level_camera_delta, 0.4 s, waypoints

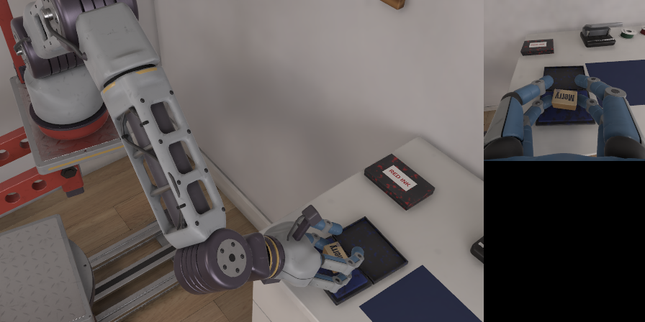R 153 704 495, 75 50 43, 50 0 -87, 33, tips 18 -24 146, 18 24 147, -18 26 147, -18 -26 147. Base. Camera 762, 0 71 70, 100 0 0

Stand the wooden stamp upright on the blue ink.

R501509501500500500501t500500500i500500500m500490498r500509498 B500500500
